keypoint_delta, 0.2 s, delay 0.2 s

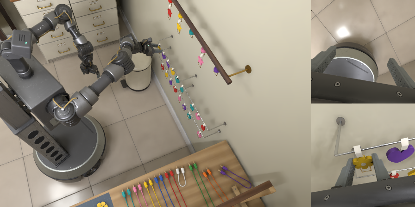R 76 1290 1111, 81 47 35, 40 0 -92, 37. L -410 1509 1029, 0 100 0, 93 0 -36, 110. Base. Camera 2085, 4 88 47, 100 -4 0

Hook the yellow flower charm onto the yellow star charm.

R478483481501500496498500504 L500500500 B500500500
